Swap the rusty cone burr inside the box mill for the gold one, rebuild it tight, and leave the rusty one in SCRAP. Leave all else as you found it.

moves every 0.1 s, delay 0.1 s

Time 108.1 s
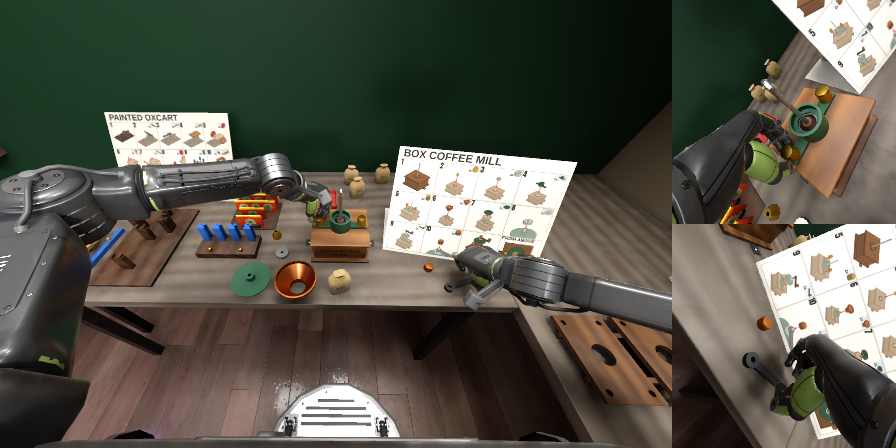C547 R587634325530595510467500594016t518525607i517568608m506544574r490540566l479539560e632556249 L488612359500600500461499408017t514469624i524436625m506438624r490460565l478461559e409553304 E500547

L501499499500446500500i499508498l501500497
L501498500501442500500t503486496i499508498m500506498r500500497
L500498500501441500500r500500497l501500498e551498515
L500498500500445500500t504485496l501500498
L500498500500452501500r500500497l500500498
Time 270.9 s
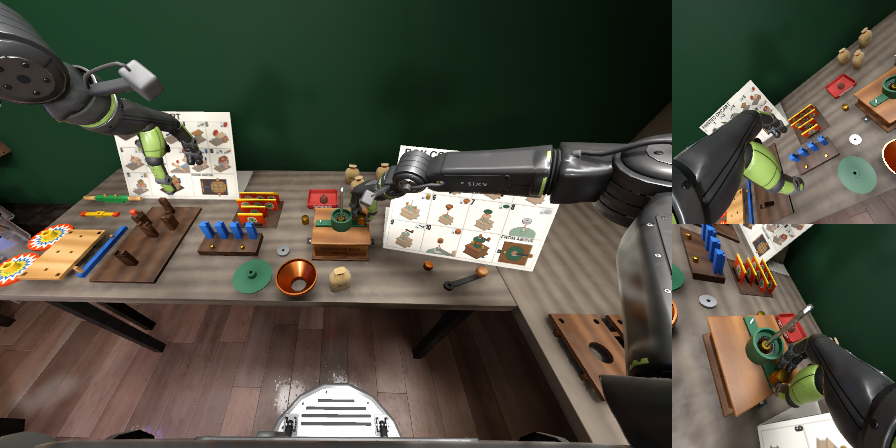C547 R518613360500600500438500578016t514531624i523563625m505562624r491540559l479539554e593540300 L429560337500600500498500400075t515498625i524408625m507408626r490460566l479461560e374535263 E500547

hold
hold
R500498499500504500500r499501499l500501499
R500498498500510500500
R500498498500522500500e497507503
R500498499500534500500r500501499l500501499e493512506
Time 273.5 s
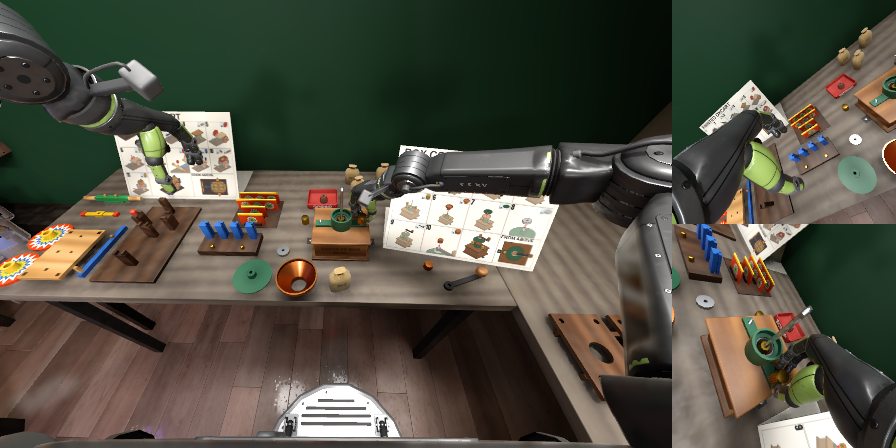C547 R518612360501600501441500581020t515529625i524564625m506563626r490541566l479539559e593540300 L429560337500600500498500400075t515498625i524408625m507408626r490460566l479461560e374535263 E500547

R501500499500536500500t501512497i500498499m500497498r500500498l500500499e491511507
R501500499501546500500t501518495i499495498m500492497r500500497l500500497
R501499500501553500500t502518495i499493498m500491496l501500497
R501498500501558500500m499490496r500500497
R501498500500559500500i499493498m499490496r500500497l501501498
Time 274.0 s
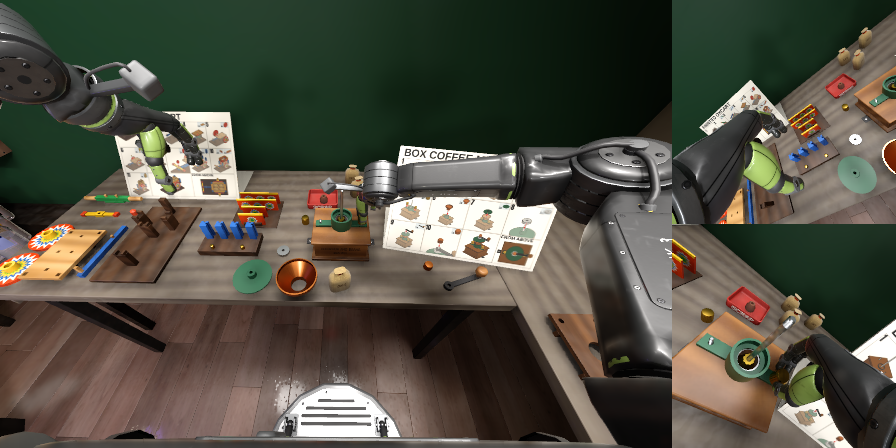C547 R518613360500600500515500599017t515532624i524562625m507564625r490541564l479539557e585543305 L429560337500600500498500400075t515498625i524408625m507408626r490460566l479461560e374535263 E500547

R502498500500554499500l500500498
R502498500500547499500i499494498r500500498l500500498e456503509
R502498499500529499500t501508498i499497499m500496498l500500499
R502498499500507500500t500500499i500501500m500501500r500500501l500500501
R502498499500484500500t500498500i500503500m500503500
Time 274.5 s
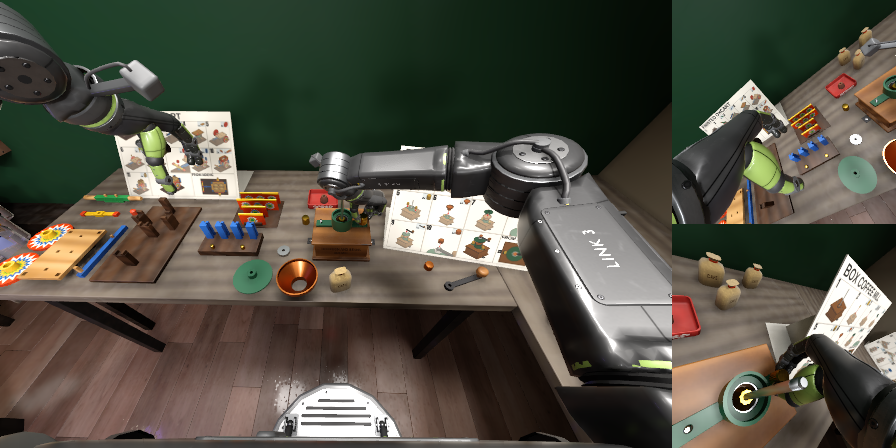C547 R518613360500600500580500560017t515531625i524562625m506564625r491540561l479540554e565545311 L429561337500600500498500400075t515498625i524408625m507408626r490460566l479461560e375535263 E500547

R502498499500464500500t500496500i500505500m500504500
R502499499500451500500t499495500i500506500m500505500r500500502l500500502
R501500498500444500500t499496499i500503500m500503500
R500500498499442500500t499498500r500500502
R500499498499443500500i500500501r500500502l500500502
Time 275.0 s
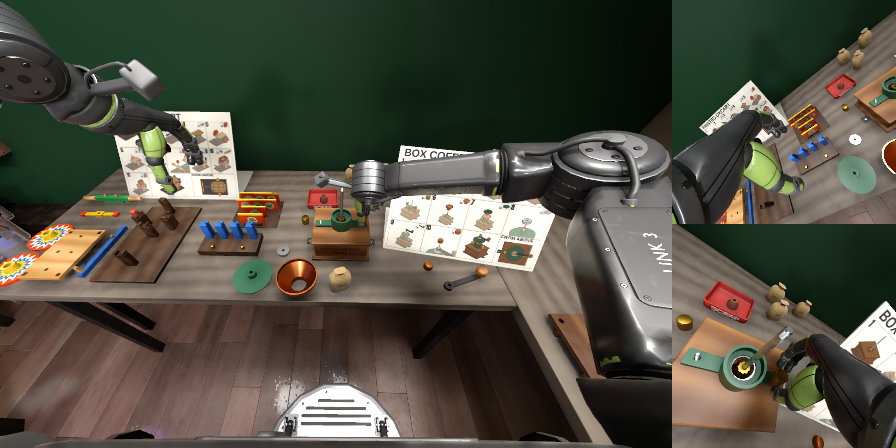C547 R518613360501600500515500599029t515524624i524568625m506569625r491540563l479539557e580542307 L429560337500600500498500400075t515498625i524408625m507408626r490460566l479461560e374535263 E500547

R500498498500448501500t500505500i500497500m500495500r499500502l500500503e528496486
R500499498500456501500t500506500i500496500e516491490
R500498500501467501500t500506500i500494500m500495500r500500501
R500498500501485501500t500505500m501500500
R500499499500505501500t500501500i500501500m500499500
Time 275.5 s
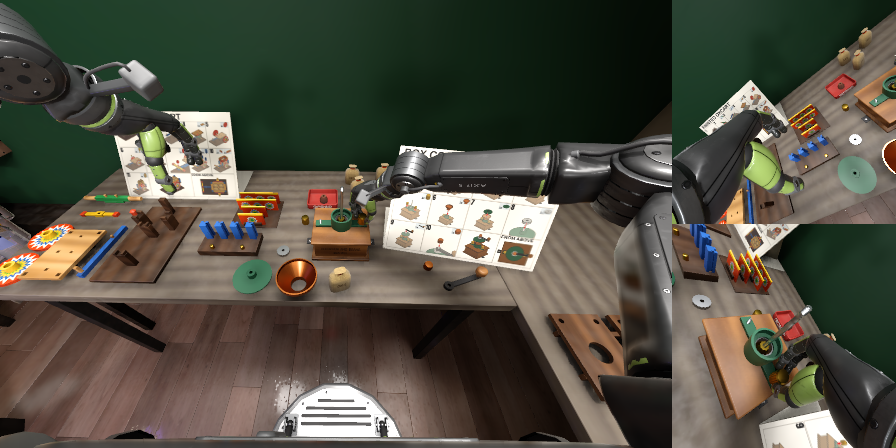C547 R518612360501600500441500581020t515529625i524564626m506564626r490540566l478539560e593540301 L429560337500600500498500400075t515498625i524408625m507408626r490460566l479461560e374535263 E500547

R500499498500523501500t500507498i499498499m500496499r500500499l501500499e497507503
R501499499500536500500t501513496i499495498m499493497r500500497l501500497
R501499500500546500500t502516495i499492498m500490496
R501499500501554500500r500500497
R501498500501558500500t502516495i499492498m500491497r500500497l500500498
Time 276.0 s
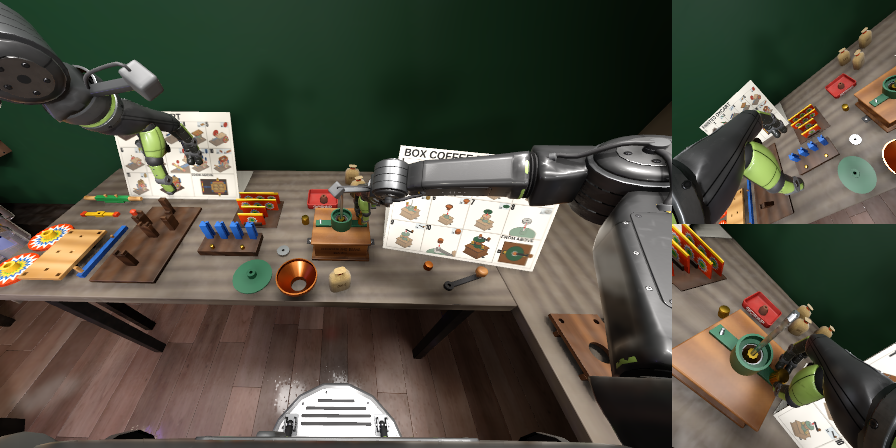C547 R518613360500600499496501600016t515532624i524563625m506563625r490540563l479539557e588542303 L429560337500600500498500400075t515498625i524408625m507408626r490460566l479461560e374535263 E500547

R501498500501559500500l500500498
R501498500501554500500r500500497l500500498
R501498499500546499500t502515495i498494498m500493497l500500498
R501498499500527499500t501507498i499497499m500497499r500500499l500500499e474502504
R502498499500504500500t500499500i500501500m500501500r500500501l500500501
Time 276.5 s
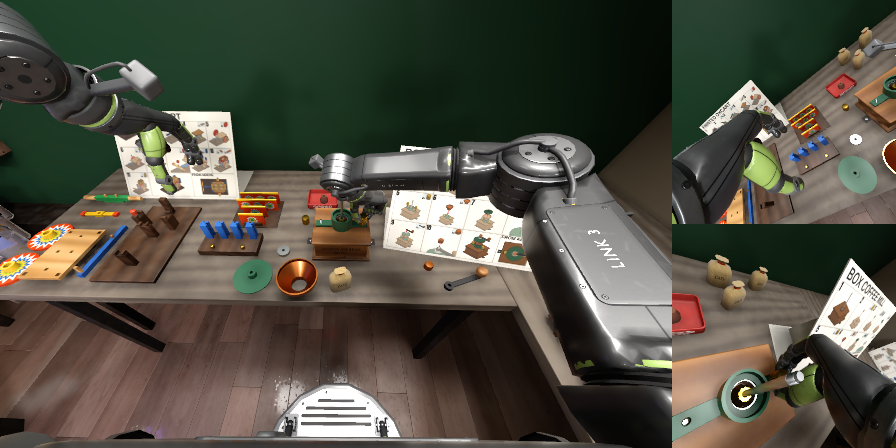C547 R518613360501600500580499560017t515531624i524562625m506563625r491540559l479540554e564545310 L429561337500600500498500400075t515498625i524408625m507408626r490460566l479461560e375535263 E500547

R502498499500481500500t500497500i500502500m500502500
R502498499500462500500t500496500i500504500m500504500
R501499499499450500500t500495500i500505500m500505500r500500502l500500502
R501500499499444500500t500496500
R500500499500443500500t500498500r500500502
